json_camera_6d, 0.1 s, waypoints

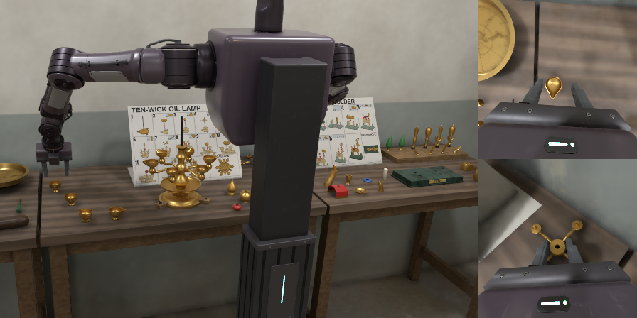R 69 3 2104, -66 56 50, 41 -29 86, 34. L -631 46 1720, -16 73 66, 96 -5 29, 57. Base. Camera 1536, 6 -93 -35
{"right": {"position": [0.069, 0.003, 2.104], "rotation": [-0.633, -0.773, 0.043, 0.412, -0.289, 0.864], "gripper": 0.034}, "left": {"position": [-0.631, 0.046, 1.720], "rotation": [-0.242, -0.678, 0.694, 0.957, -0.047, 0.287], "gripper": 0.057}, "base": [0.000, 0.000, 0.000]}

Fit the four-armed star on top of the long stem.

{"right": {"position": [0.071, -0.021, 2.084], "rotation": [-0.632, -0.774, 0.042, 0.413, -0.290, 0.863], "gripper": 0.021}, "left": {"position": [-0.631, 0.046, 1.720], "rotation": [-0.239, -0.677, 0.696, 0.958, -0.047, 0.283], "gripper": 0.057}, "base": [0.000, 0.000, 0.000]}
